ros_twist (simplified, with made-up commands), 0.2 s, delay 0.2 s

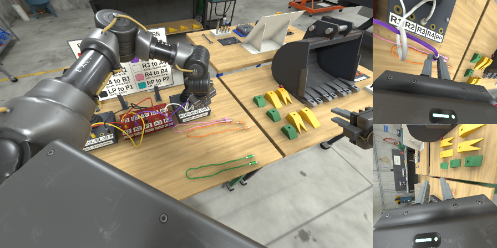R 635 -303 305, 83 35 -44, -20 -56 -81, 27. L 618 167 176, 44 -3 -90, 73 -58 37, 13. Base. Head 25 53. Camera 117 31 691, 54 26 -80, 42 -91 0

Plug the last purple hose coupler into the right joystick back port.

right_twist: {linear: {x: 0.000, y: 0.000, z: 0.000}, angular: {x: 0.00, y: 0.00, z: 0.00}}
right_gripper: {position: 0.027}
left_twist: {linear: {x: -0.004, y: 0.164, z: -0.052}, angular: {x: 0.94, y: -0.25, z: -0.70}}
left_gripper: {position: 0.000}
cmd_vel: {linear: {x: 0.000, y: 0.000}, angular: {z: 0.00}}
head: {pan: 0.00, tilt: 0.00}
